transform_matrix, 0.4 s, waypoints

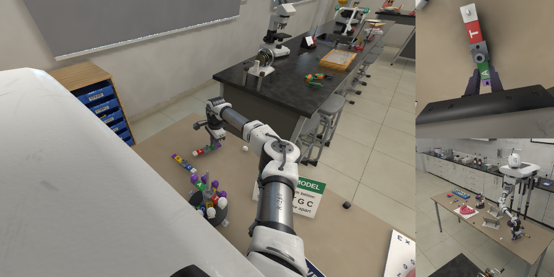R 704 470 32, -1 1 -100, 33 94 0, 21. Base. Head 44 43. Camera 230 57 661, 53 51 -68, 69 -72 0
matrix: -0.944 0.328 -0.012 0.704 0.328 0.945 0.006 0.470 0.013 0.001 -1.000 0.032; gripper: 0.021
base: 0.000 0.000 0.000
head: 0.765 0.750

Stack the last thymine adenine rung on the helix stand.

matrix: -0.686 0.727 -0.018 0.688 0.727 0.687 0.003 0.461 0.015 -0.010 -1.000 0.074; gripper: 0.000
